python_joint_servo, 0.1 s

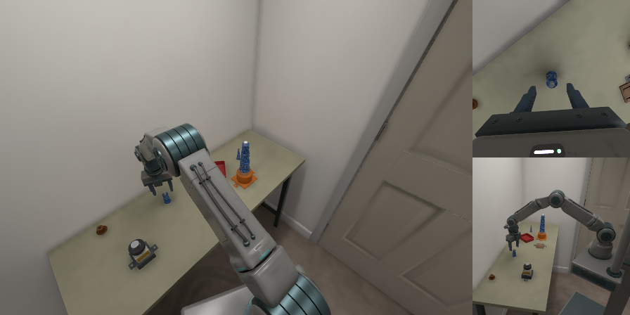R joints -23 56 1 73 -2 51 25, 641 253 84, 1 -1 -100, 1 -100 1, 61. Torso joints 530. Base. Camera 3 124 788, 71 -23 -67, -31 -95 0
arm.servo_j([-0.404, 0.983, 0.017, 1.271, -0.032, 0.882, 0.428])
arm.gripper.move(0.061)
torso.move(0.530)
base.move(0.000, 0.000, 0.000)

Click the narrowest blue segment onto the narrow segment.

arm.servo_j([-0.402, 1.000, 0.016, 1.266, -0.032, 0.870, 0.426])
